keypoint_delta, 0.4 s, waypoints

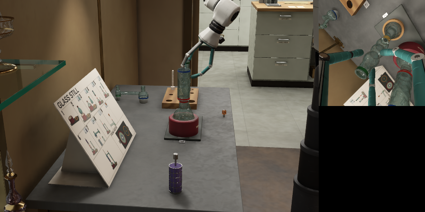R 110 430 1668, -51 85 12, 18 25 -95, 43, tips 0 -28 199, 24 14 199, -25 15 200. Base. Camera 648, 0 33 95, 100 1 0

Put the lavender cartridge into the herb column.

R500450490498498509502502491t500495500i504503500m496502500 B500501500
